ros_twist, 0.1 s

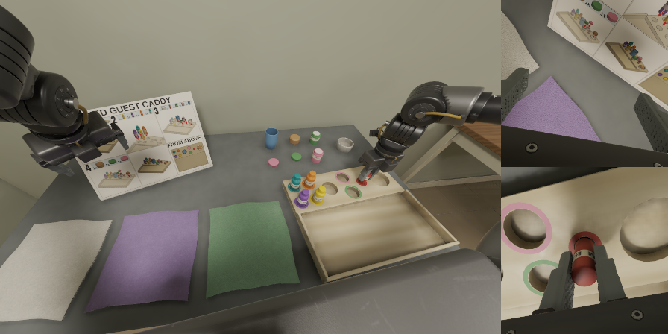R 421 -504 63, 0 0 -100, 2 -100 0, 21. L 482 285 264, 40 28 -87, 57 -82 0, 110. Base. Head -11 49. Camera 127 -16 555, 65 -13 -75, -20 -98 0

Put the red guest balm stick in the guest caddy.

right_twist: {linear: {x: -0.004, y: 0.004, z: -0.024}, angular: {x: 0.00, y: 0.00, z: 0.00}}
right_gripper: {position: 0.015}
left_twist: {linear: {x: 0.000, y: 0.000, z: 0.000}, angular: {x: 0.00, y: 0.00, z: 0.00}}
left_gripper: {position: 0.110}
cmd_vel: {linear: {x: 0.000, y: 0.000}, angular: {z: 0.00}}
head: {pan: 0.00, tilt: 0.00}
